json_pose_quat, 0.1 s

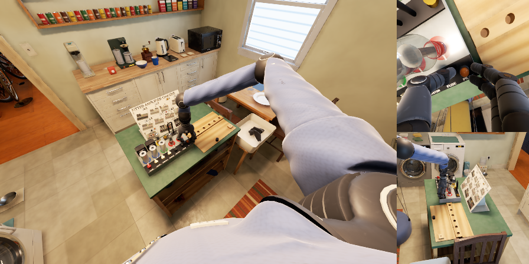R 747 -114 927, 0 -1 -100, -13 -99 1, 31, tips 0 -27 177, 15 26 178, -15 26 178. Base. Head -17 49. Camera 149 -13 1724, 62 -20 -76, -29 -96 1
{"arm": {"position": [0.747, -0.114, 0.927], "rotation": [0.003, 0.998, -0.063, 0.002], "gripper": 0.031, "thumb": [0.000, -0.027, 0.177], "index": [0.015, 0.026, 0.178], "middle": [-0.015, 0.026, 0.178]}, "base": [0.000, 0.000, 0.000], "head": [-0.294, 0.847]}

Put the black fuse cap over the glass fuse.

{"arm": {"position": [0.747, -0.119, 0.947], "rotation": [0.004, 0.998, -0.061, 0.001], "thumb": [0.000, -0.028, 0.177], "middle": [-0.015, 0.027, 0.178]}}
